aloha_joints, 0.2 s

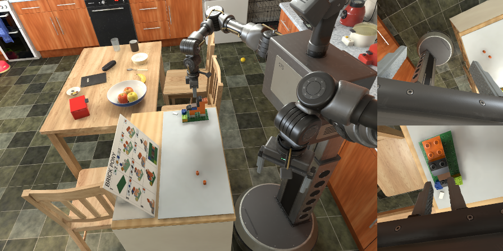R joints 99 75 -114 119 -76 -5 149, 374 -477 180, 0 0 -100, 27 96 0, 26. L joints 153 51 -121 135 -80 41 -154, 349 340 463, 0 0 -100, 64 -77 0, 110. Torso joints 880. Base. Camera 656 680 1078, -14 -71 -69, -96 27 -8
[2.678, 0.894, -2.106, 2.349, -1.396, 0.724, -2.686, 1.00, 1.735, 1.306, -1.985, 2.079, -1.323, -0.084, 2.595, 0.24, 0.880, 0.000, 0.000, 0.000]

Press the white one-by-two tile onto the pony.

[2.677, 0.893, -2.106, 2.349, -1.396, 0.723, -2.686, 1.00, 1.656, 1.238, -1.987, 1.876, -1.238, -0.071, 2.583, 0.23, 0.880, 0.000, 0.000, 0.000]
